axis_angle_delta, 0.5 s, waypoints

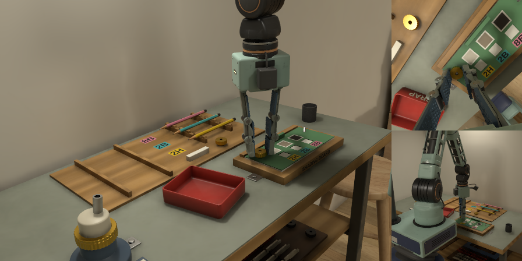R 380 72 52, -1 0 -100, -59 -81 0, 26. Base. Camera -62 663 396, 67 -63 -39, -70 -71 -6

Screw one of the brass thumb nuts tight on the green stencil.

position: 0.0 0.0 0.1; rotation: -0.01 0.00 -1.00 61.0; gripper: 1.4
base: 0.0 0.0 0.0
